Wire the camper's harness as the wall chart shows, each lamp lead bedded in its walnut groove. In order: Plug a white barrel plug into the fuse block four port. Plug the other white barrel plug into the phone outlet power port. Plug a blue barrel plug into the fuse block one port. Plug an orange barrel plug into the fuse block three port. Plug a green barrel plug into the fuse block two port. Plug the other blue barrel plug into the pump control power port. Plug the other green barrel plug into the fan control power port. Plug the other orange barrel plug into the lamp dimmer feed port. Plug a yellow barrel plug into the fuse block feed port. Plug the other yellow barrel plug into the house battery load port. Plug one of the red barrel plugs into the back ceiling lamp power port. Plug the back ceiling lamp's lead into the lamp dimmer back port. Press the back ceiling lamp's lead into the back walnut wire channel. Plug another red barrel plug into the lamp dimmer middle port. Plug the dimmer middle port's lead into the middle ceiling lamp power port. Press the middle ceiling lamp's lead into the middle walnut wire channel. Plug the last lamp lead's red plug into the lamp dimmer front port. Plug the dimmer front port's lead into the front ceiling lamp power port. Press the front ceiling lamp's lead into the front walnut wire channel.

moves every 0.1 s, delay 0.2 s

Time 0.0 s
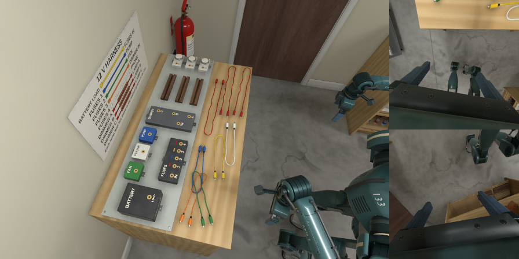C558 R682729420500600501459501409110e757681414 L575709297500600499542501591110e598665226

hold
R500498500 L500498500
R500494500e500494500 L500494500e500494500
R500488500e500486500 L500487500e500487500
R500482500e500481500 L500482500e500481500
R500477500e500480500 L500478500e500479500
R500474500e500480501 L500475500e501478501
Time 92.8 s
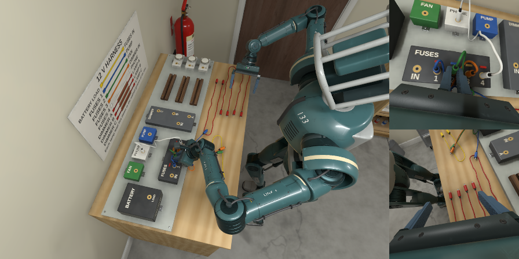C558 R564720446482579441404500529110e642652498 L483741360443580519530499595013e530668282

L503502499499500498500
hold
hold
hold
L501502499499500499490
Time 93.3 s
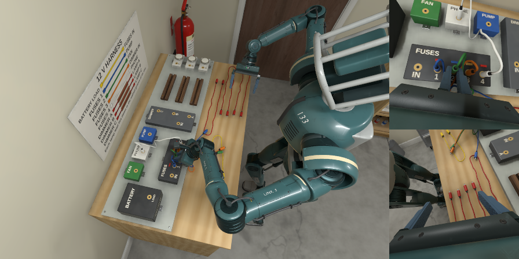C558 R564720446482579441404500529110e642652498 L484741360445581518530500596013e530668282

hold
hold
hold
hold
hold
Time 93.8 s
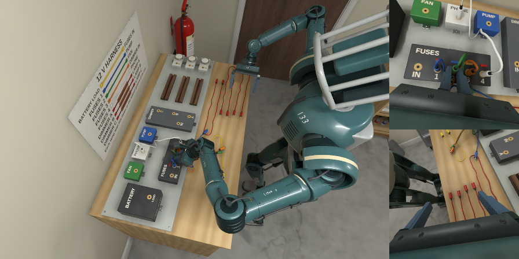C558 R564720446482579441404500529110e642652498 L484741360445582517530500595013e530668282

L500505500
L500507500
L501509499
L501512499500500499500
L501515499
L501516499
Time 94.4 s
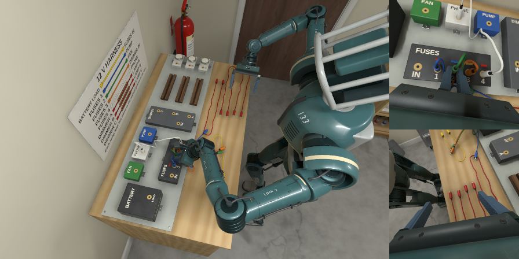C558 R564720446482579441404500529110e642652498 L484741360444581517530500596013e530668282

L501515499
hold
hold
L501506499
L500500499
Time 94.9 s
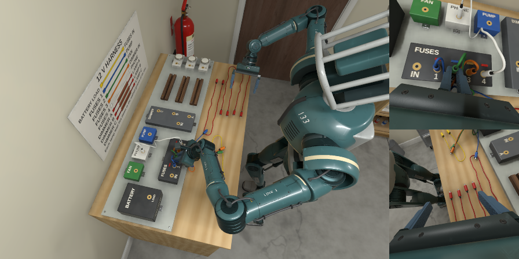C558 R564720446482579441404500529110e642652498 L484742360443580518529500596013e530669282

L500498499
hold
hold
hold
L500500500500500500500
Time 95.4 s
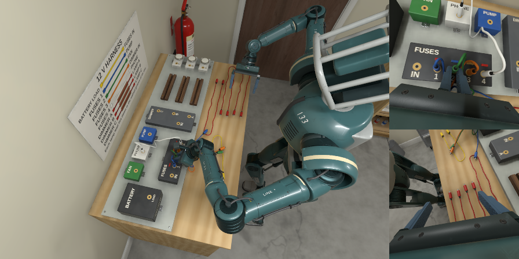C558 R564720446482579441404500529110e642652498 L484742360446582517530499595013e530669282

hold
hold
hold
L500500500500500500513
hold
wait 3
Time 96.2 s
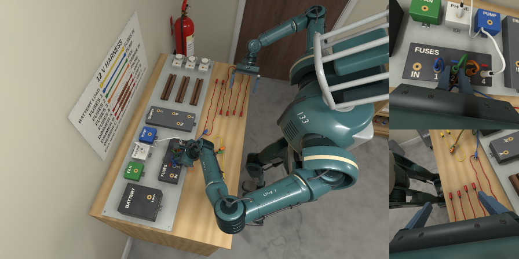C558 R564720446482579441404500529110e642652498 L484742360446582518530499596024e530669282

L501499500
L502497499
L505490498
L510480496
L514464495
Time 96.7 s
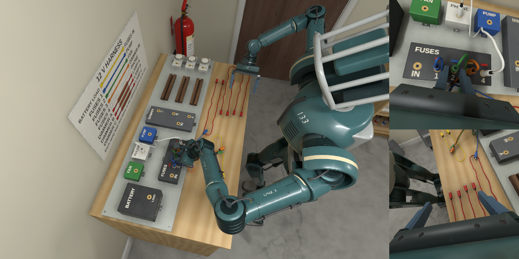C558 R564720446482579441404500529110e642652498 L485741360446582518530499595025e530669282

L516452496e506474487
L516450498500497496500e504472494
L517455500500494491500e503473497
L519473503502491484500
L522494506503488479500
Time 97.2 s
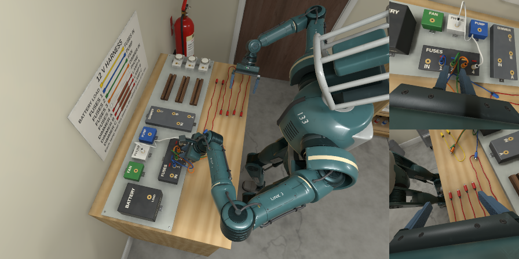C558 R564720446482579441404500529110e642652498 L492722358447583517528498596026e533658276

L522507508503485477500
L522513508503485476500
L523514508503486476500
L522513508503486477500
L522513508503485477500
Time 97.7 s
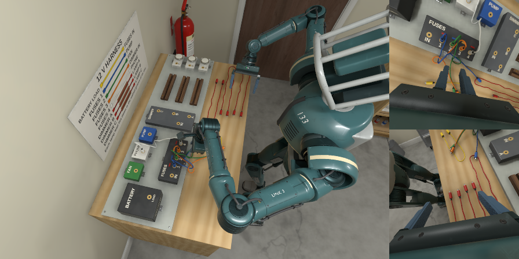C558 R564720446482579441404500529110e642652498 L503718361477597512502488599026e531656280

L523514509503485476500e497513507
L524517509503486476500e498514504
L524520510504486477500
L526527511504486477500
L527535512503486478500
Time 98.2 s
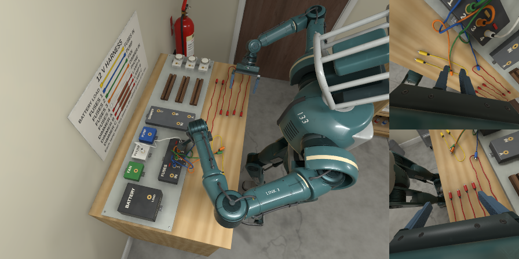C558 R564720446482579441404500529110e642652498 L516726365517597517469488595026e529663284

L523534510502489482500
L518527508502492487500
L510516505501495493500
L503506501
L500501500
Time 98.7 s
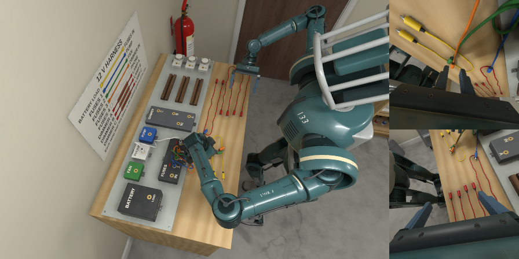C558 R564720446482579441404500529110e642652498 L529742371546584530447499584026e530678286

hold
hold
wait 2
L494491508501496499500
L487482517502490498500
L479475528502484498500
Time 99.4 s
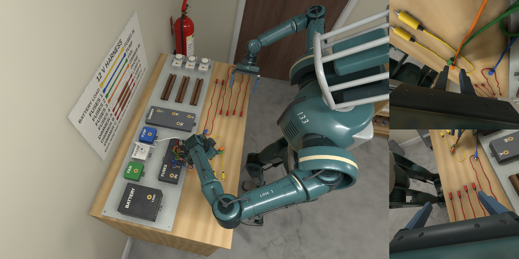C558 R564720446482579441404500529110e642652498 L530743371546583530445500584026e530679286

L473474535502481498500e493490518
L472495536502482497500e494500524
L474520532502485498500e498513524
L482530522502490499500e500518521
L489527513501494500500
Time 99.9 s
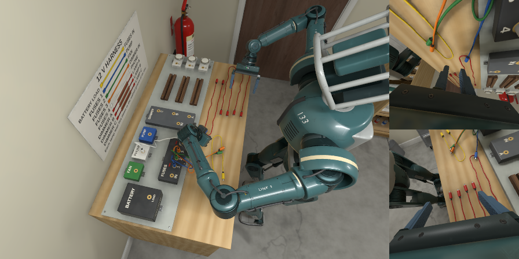C558 R564720446482579441404500529110e642652498 L518734386539580545424500565026e527677294

L496517506
L499506501
hold
hold
hold
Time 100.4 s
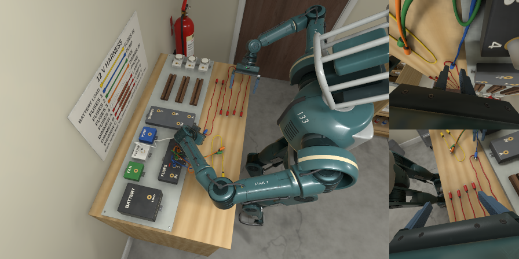C558 R564720446482579441404500529110e642652498 L512745393535579550418500557026e527683301

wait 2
L507502508503500498516
L514505515506500496500
L517511518507500495500
L515514517506500495500
L510515511
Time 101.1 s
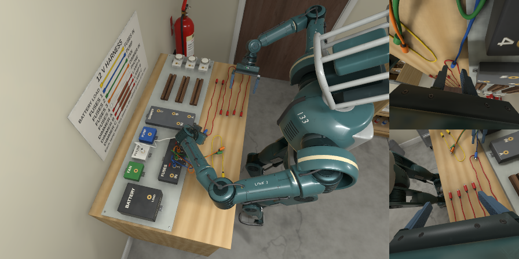C558 R564720446482579441404500529110e642652498 L515746396537576554418500557035e528686302

L505513505
L501511501501500500500
L500508500
L500504500
hold
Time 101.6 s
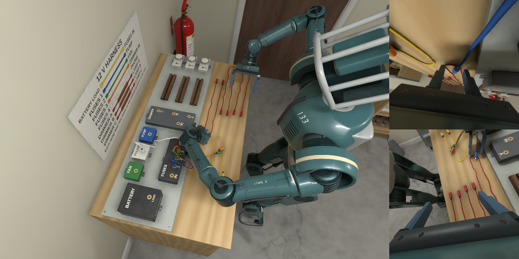C558 R564720446482579441404500529110e642652498 L520753401541571558418500557042e530693305

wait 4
L500501501
L500502501
L500503500
L500500500
hold
hold
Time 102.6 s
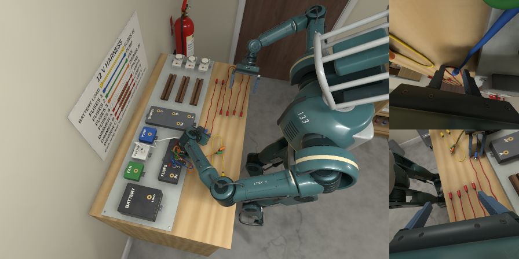C558 R564720446482579441404500529110e642652498 L520754401541570558418500557042e531693306

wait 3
L499498502
L498497504500500500460
L498497503500500500460
L500499501500500500462
hold
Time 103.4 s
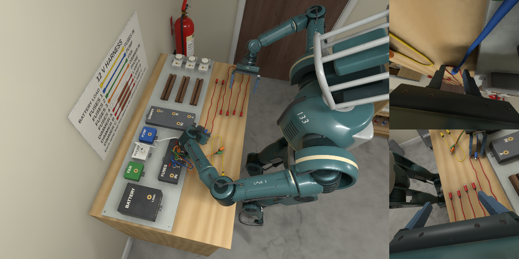C558 R564720446482579441404500529110e642652498 L519753402541570558418500557038e530693306

L500500500
hold
L500498500
L500487500
L500473500500500501500
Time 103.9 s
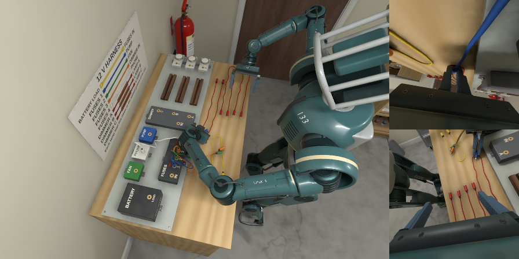C558 R564720446482579441404500529110e642652498 L519753403541570558418500557013e530693307

L498457500499500502500
L495447499498502503500
L484451497495506510500e489461506
L473463496491510517500
L465478495489513522500
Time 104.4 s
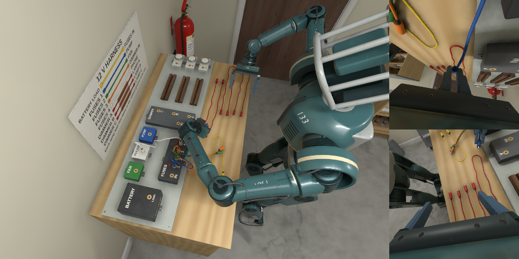C558 R564720446482579441404500529110e642652498 L518735402539573557419498558012e527684303

L463491494488513523500
L462495493488513524500
L462497494488513524500
L461496494489513524500
L461496494489513523500e502481519
